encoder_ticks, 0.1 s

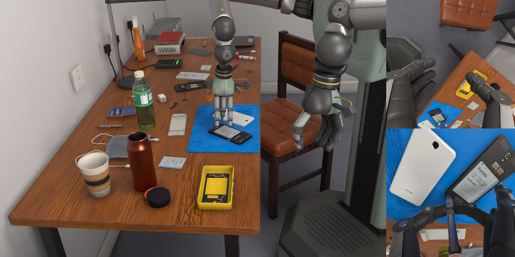R joints 106 47 -116 124 -73 -4 98, 448 -232 58, 8 -4 -100, 41 91 0, 5, tips 0 -13 129, 23 81 144, 0 10 131, -23 81 144. L joints 139 55 -126 125 -76 15 -26, 472 291 216, 18 0 -98, 98 -1 18, 52, tips 0 36 145, 23 -34 146, 0 -34 146, -23 -34 146. Torso joints 629. Base. Camera 1056 971 770, -33 -80 -49, -90 42 -8
3256,2584,731,3457,1215,2007,3168,5,0,-13,129,23,81,144,0,10,131,-23,81,144,3630,2676,613,3472,1188,2219,1755,52,0,36,145,23,-34,146,0,-34,146,-23,-34,146,629,0,0,2048

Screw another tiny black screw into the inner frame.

3264,2554,713,3433,1208,2031,3491,0,0,9,112,23,82,144,0,-23,99,-23,82,144,3630,2675,613,3472,1189,2219,1755,52,0,36,145,23,-34,146,0,-34,147,-23,-34,147,629,0,0,2048
